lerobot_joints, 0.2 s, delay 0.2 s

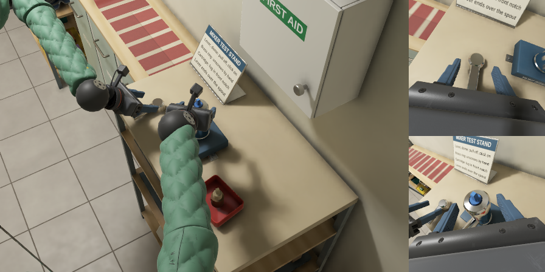R joints 103 20 -106 108 -123 28 50, 748 238 151, 37 73 -57, 89 -45 0, 79. L joints 85 75 -100 142 27 -88 -81, 618 384 55, 69 33 -65, 44 -90 0, 65. Torso joints 605. Base. Camera 606 -571 1090, 12 60 -79, 98 -21 -1
{"right_j1.pos": 102.7, "right_j2.pos": 20.4, "right_j3.pos": -106.3, "right_j4.pos": 107.7, "right_j5.pos": -123.0, "right_j6.pos": 27.6, "right_j7.pos": 49.5, "right_grip.pos": 72, "left_j1.pos": 85.2, "left_j2.pos": 74.6, "left_j3.pos": -100.1, "left_j4.pos": 141.6, "left_j5.pos": 27.4, "left_j6.pos": -87.8, "left_j7.pos": -81.4, "left_grip.pos": 59, "t1.pos": 604.6, "forward.pos": 0.0, "left.pos": 0.0, "turn_left.pos": 0.0}

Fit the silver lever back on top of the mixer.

{"right_j1.pos": 105.6, "right_j2.pos": 27.6, "right_j3.pos": -106.6, "right_j4.pos": 114.6, "right_j5.pos": -121.1, "right_j6.pos": 29.1, "right_j7.pos": 49.4, "right_grip.pos": 72, "left_j1.pos": 83.1, "left_j2.pos": 73.9, "left_j3.pos": -100.9, "left_j4.pos": 136.8, "left_j5.pos": 24.8, "left_j6.pos": -83.3, "left_j7.pos": -81.9, "left_grip.pos": 59, "t1.pos": 604.4, "forward.pos": 0.0, "left.pos": 0.0, "turn_left.pos": 0.0}
